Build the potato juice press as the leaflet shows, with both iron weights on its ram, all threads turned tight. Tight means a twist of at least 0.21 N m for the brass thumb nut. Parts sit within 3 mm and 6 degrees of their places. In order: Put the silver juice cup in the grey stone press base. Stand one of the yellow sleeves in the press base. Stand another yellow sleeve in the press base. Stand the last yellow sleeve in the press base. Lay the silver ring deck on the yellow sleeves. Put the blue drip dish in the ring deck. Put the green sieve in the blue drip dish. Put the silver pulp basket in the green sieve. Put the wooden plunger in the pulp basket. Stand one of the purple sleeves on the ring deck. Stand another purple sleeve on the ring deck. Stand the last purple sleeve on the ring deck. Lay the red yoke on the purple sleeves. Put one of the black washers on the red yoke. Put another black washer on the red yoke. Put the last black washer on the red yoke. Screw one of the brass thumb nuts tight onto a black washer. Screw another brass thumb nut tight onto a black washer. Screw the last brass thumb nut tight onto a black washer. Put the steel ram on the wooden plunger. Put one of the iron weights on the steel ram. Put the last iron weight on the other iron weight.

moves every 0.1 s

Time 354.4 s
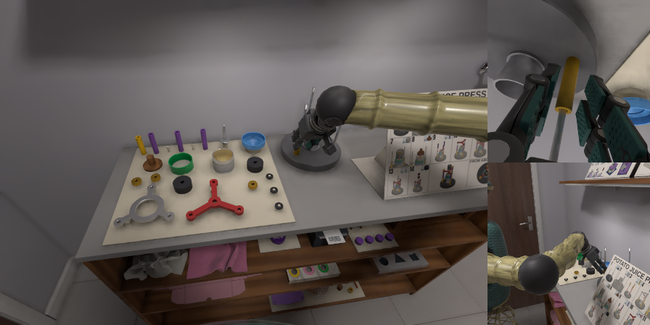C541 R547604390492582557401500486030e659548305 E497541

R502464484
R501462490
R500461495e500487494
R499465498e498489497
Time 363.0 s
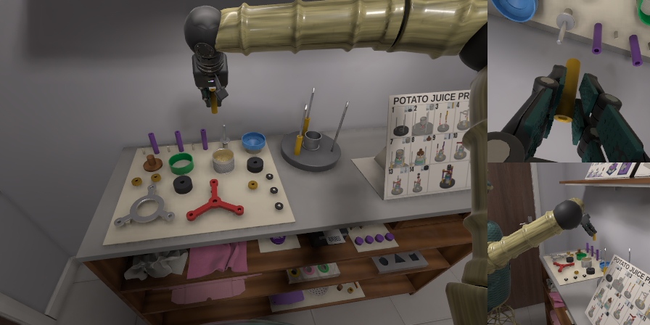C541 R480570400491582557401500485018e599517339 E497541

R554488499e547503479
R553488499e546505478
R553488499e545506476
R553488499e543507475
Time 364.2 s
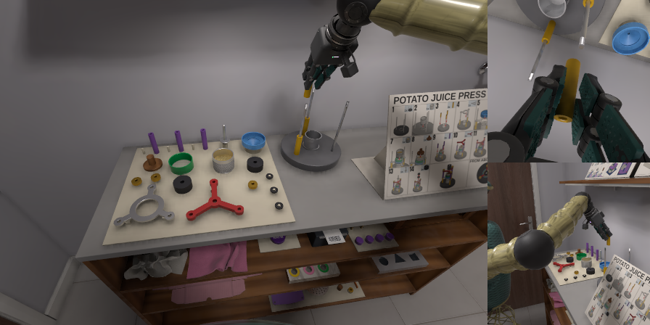C541 R550557398491582557401499486018e653531305 E497541

R554499498e529519469
R553501498e527521470
R551501498
R542501499
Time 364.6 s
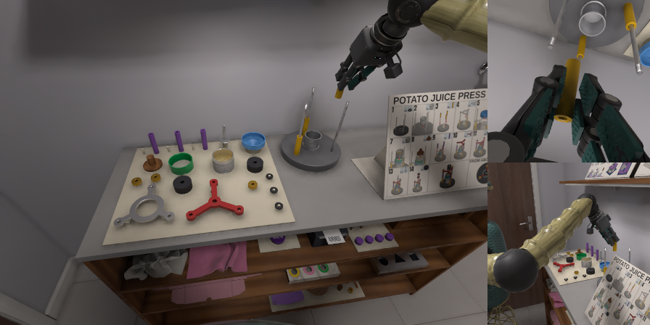C541 R573557398491582557401499486018e665540291 E497541

R531500499
R516500500
hold
hold
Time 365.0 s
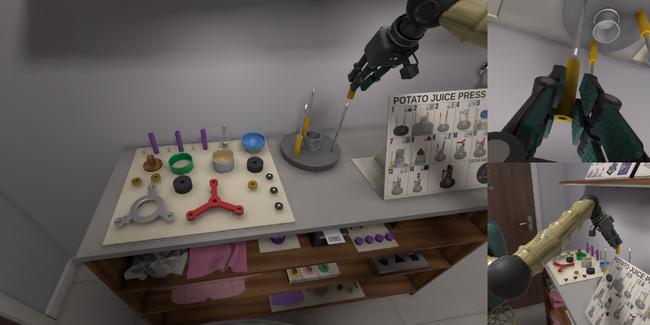C541 R579558398492582557401500486018e669543287 E497541

hold
hold
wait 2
R498499500
hold
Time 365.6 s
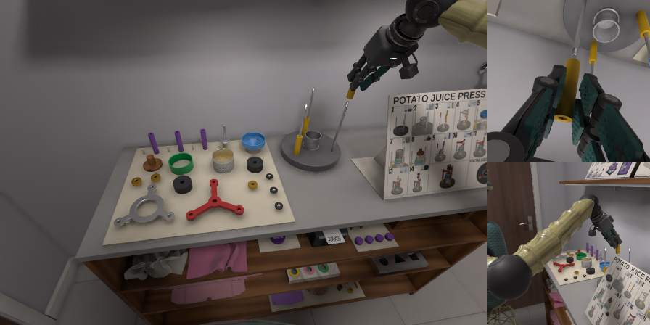C541 R579557398492582557401500487018e669543287 E497541

hold
hold
R500504500
R500508501
R500511501
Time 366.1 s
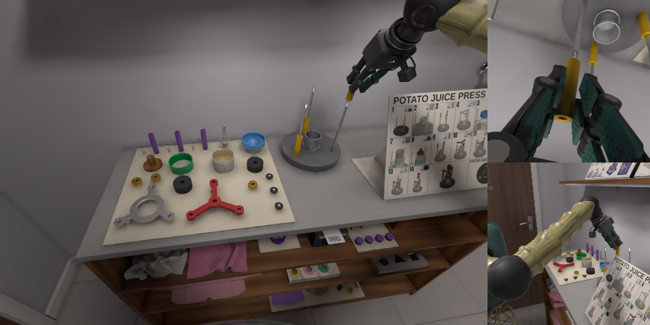C541 R579560398492582557401500487018e669543287 E497541

R500512500
R499515500
R499520500e503510500
R500527500e504513499
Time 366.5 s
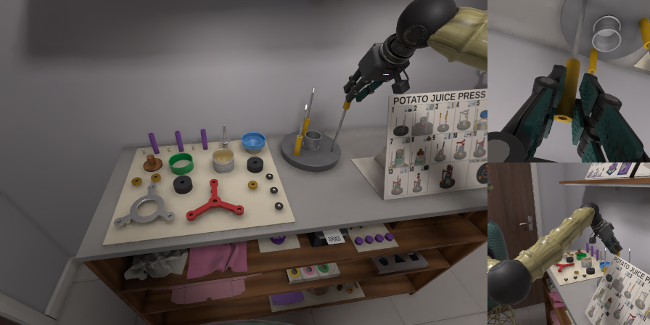C541 R579568398492582557401500487018e670546287 E497541

R500533500e504513498
R500535500e503511498
R499536499e504511497
R500536499e504514498
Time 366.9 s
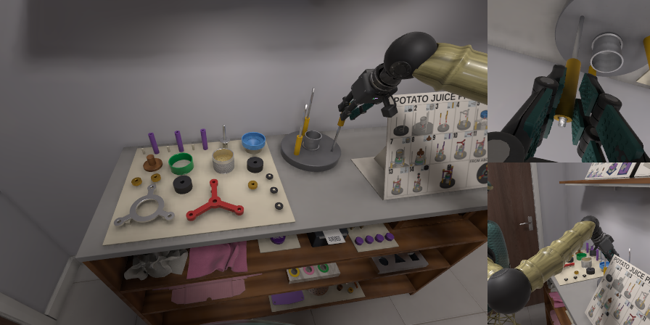C541 R579583398492582557401500487018e671551286 E497541

R500536500
R500536500
R499535499
R499534499
